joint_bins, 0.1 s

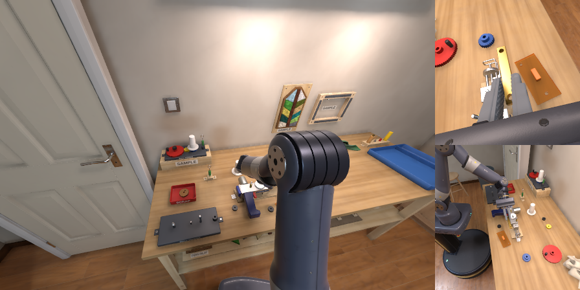R joints -16 34 97 -61 64 -58, 516 -54 955, 26 -74 -62, -94 -33 1, 13. Torso joints 460. Base. Camera 27 166 1501, 80 12 -59, 14 -99 0

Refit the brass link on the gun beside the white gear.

123 135 120 131 132 129 0 128 128 128 128
